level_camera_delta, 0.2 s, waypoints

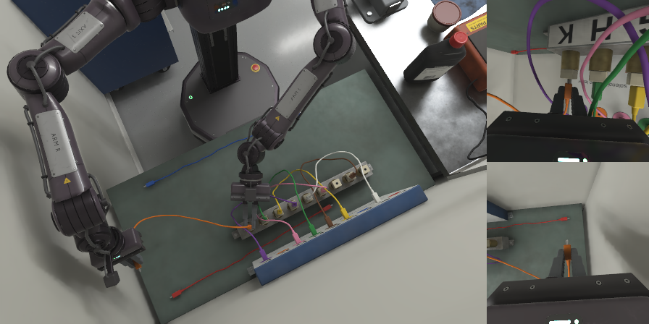R -277 914 -56, 16 93 -34, -90 0 -44, 12. L 14 1030 41, -3 30 -95, 100 0 -3, 12. Base. Camera 1143, 0 98 22, 100 0 0

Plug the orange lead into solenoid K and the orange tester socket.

R500500500500500500488 L500505501500500500488 B500500500
